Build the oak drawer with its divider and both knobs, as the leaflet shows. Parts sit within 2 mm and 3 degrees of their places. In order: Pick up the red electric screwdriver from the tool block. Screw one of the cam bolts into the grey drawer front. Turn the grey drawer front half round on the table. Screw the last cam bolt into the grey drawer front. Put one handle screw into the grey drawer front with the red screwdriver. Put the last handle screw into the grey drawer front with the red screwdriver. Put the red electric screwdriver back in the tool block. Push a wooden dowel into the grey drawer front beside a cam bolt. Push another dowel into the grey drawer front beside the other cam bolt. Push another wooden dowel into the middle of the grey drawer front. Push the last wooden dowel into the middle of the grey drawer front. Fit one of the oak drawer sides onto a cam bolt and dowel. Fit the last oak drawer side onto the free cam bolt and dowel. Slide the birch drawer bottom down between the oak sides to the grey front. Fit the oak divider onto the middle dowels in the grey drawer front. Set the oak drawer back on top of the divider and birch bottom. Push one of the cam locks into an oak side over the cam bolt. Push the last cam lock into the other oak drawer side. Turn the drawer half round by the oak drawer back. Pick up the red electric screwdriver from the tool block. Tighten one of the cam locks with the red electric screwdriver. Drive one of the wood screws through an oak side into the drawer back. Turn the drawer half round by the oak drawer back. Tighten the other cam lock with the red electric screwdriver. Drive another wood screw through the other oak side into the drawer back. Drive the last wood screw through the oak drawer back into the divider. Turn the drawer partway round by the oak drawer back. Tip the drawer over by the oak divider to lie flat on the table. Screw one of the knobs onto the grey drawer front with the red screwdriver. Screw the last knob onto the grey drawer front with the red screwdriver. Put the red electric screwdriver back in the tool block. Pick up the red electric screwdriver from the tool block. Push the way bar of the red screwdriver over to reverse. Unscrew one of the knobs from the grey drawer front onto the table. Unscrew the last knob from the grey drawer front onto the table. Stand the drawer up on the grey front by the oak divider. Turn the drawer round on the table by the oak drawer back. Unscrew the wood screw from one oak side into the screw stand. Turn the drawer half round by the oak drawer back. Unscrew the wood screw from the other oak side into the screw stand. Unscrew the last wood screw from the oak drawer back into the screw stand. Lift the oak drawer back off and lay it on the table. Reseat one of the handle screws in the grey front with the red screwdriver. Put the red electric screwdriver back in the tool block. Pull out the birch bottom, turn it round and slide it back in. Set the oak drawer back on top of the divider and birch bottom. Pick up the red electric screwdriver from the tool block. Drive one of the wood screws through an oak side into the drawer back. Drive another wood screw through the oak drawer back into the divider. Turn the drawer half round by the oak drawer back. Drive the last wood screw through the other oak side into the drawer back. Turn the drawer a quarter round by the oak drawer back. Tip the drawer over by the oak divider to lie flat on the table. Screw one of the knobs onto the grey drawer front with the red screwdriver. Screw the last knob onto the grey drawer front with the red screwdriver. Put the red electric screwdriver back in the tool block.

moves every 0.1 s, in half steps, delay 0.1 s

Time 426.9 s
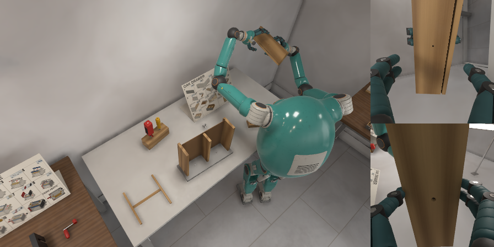C554 R636738581415458468540409514088t500446645i512551647m488551646e698794533 L616730583585542531460591485110t500564645i512437646m488437647e546758516

B492515514
B490519517
B488522520
B486525522
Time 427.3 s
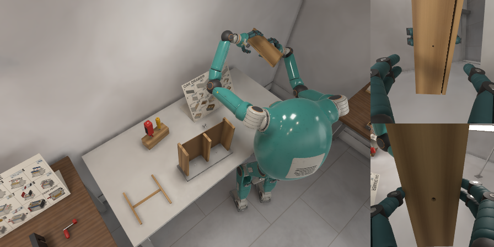C554 R626738576416458465539409515088t500446645i512551647m488551646e689794530 L606729578584542534461591484110t500564645i512437646m488437647e537758508

B484528525
B482531528
B481533530
B480535531
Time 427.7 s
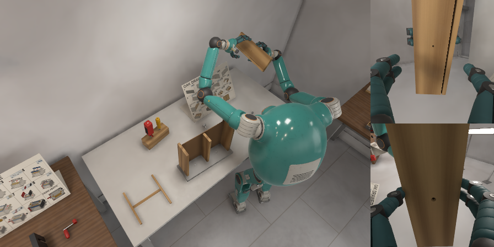C554 R602738564420458458538409518088t500446645i512551647m488551646e672794525 L582729564581542541462591481110t500564645i512437646m488437647e523758491

B480536532
B479537534
B478537534
B478538534
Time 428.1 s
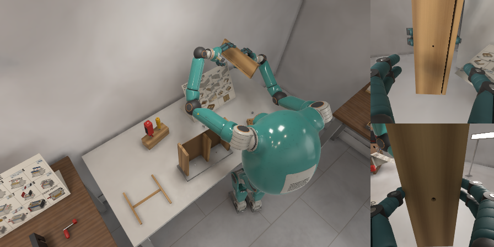C554 R577738547424458450536409522088t500446645i512551647m488551646e650794515 L557729545576542549465591477110t500564645i512437646m488437647e505758467

B478538535
B478538535
B479536533
B480535531
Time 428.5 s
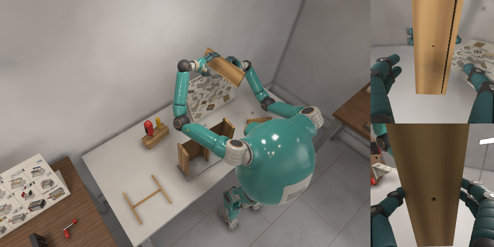C554 R552738527430458442533409526088t500446645i512551647m488551646e629794503 L532729523571542557467591474110t500564645i512437646m488437647e489758440

B481534530
B482532529
B483529527
B485527525
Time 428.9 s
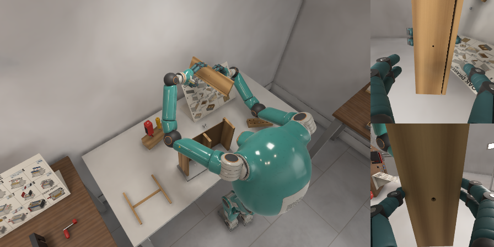C554 R532738508435458436531409529088t500446645i512551647m488551646e610794490 L513729502566542563470591471110t500564645i512437646m488437647e477758415

B487524521
B488521519
B490517516
B493514512
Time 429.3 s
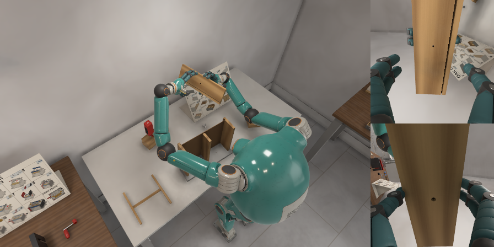C554 R521738495439458433529409530088t500446645i512551647m488551646e598794480 L502729488562542566471591469110t500564645i512437646m488437647e470758396

B495510509
B497506506
hold
hold
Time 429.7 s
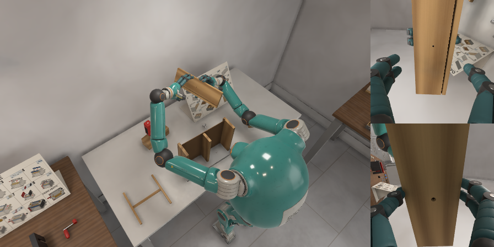C554 R515738487441458431528409531088t500446645i512551647m488551646e593794475 L497729480560542568472591468110t500564645i512437646m488437647e467758388

hold
hold
hold
R511502496506498499500
